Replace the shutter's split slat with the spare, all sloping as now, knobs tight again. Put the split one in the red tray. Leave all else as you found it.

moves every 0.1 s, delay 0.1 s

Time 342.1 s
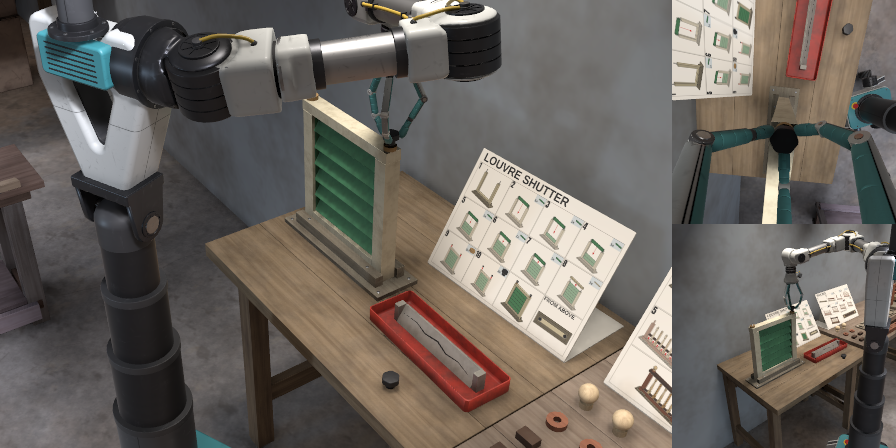C535 R530710634500600500400500491029t500480699i518510699m482511699e547624545

R498498500500573499500t500514496i479491493m518487493
R499498500500573500500t500516495i477489492m521486492
R499498501500573499500t500511497i483493495m515490495e500498499
R499498500500574499500t500513496i481491493m517488493
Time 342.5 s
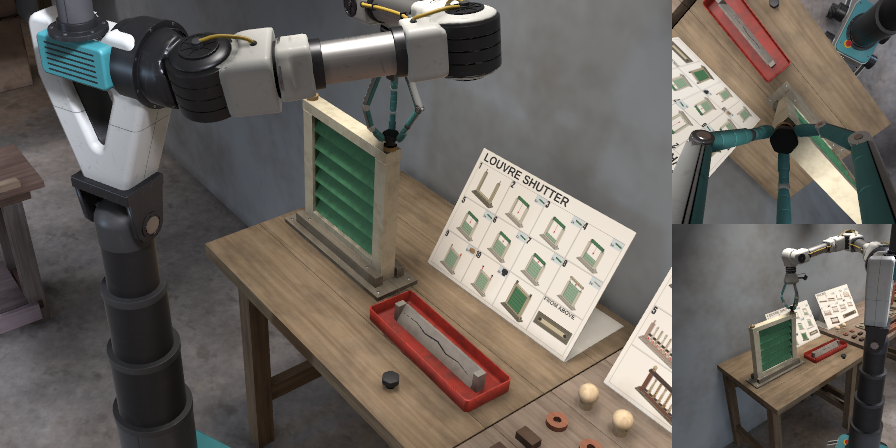C535 R530710634500600500426500568028t500480699i518510699m481510699e547624545

R499498500500574499500t500515495i478490492m520487492
R499498500501573499500t500517494i475489490m522485491e500498497
R499498500501573499500i476489491m522486491
R499498500500573499500
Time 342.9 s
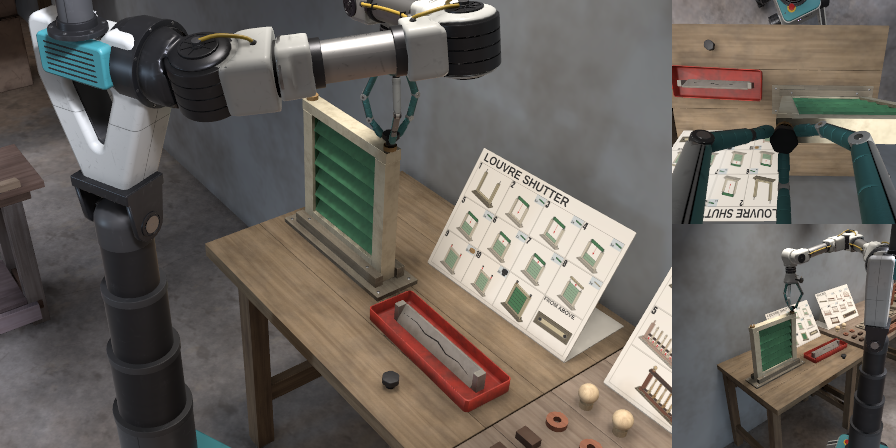C535 R530711634500600499501501600028t500480699i518510699m481510699e547623545

R499498500500574500500e500499498
R499498500500574500500
R499497500500573499500
R499497499500573499500e500498498
